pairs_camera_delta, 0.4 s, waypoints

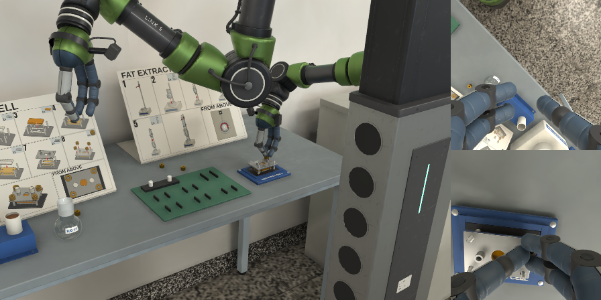R 127 6 1546, -1 91 40, 67 -29 68, 0, tips 0 -5 143, 12 4 146, -12 5 146. L -270 -73 924, -2 92 40, -23 39 -89, 19, tips 0 19 146, 12 -17 146, -12 -17 146. Base. Camera 681, 2 -92 -40

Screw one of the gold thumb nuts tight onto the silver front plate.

R: position x=-2 y=-1 z=+2 rotation rx=-0.8 ry=+50.0 rz=+22.9 grip=+1 thumb thumb_x=+0 thumb_y=+3 thumb_z=-1 index index_x=+0 index_y=-4 index_z=-2 middle middle_x=+0 middle_y=-4 middle_z=-1 | L: position x=+0 y=+0 z=+0 rotation rx=+0.1 ry=-0.5 rz=-0.2 grip=+1 thumb thumb_x=+0 thumb_y=+0 thumb_z=-1 index index_x=+0 index_y=+1 index_z=-1 middle middle_x=+0 middle_y=+1 middle_z=-1 | base forward=+0 left=+0 turn_left=+0.0
